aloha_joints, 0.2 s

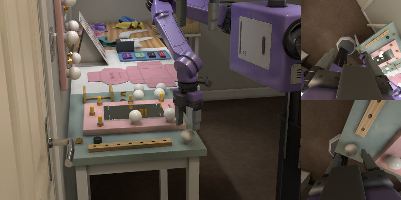R joints 111 21 54 123 -69 -65 87, 344 -49 72, 0 0 -100, 43 -90 0, 65. L joints 154 40 59 99 94 123 -146, 420 180 453, 0 0 -100, 46 -89 0, 94. Torso joints 766. Base. Camera 968 1364 662, -31 -90 -31, -94 33 -2
[2.685, 0.699, 1.023, 1.723, 1.646, 2.140, -2.548, 1.00, 1.943, 0.370, 0.934, 2.147, -1.212, -1.143, 1.517, 0.69, 0.766, 0.000, 0.000, 0.000]

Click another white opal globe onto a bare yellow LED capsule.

[2.685, 0.699, 1.023, 1.722, 1.646, 2.140, -2.549, 1.00, 1.919, 0.359, 0.916, 2.137, -1.251, -1.122, 1.524, 0.69, 0.766, 0.000, 0.000, 0.000]
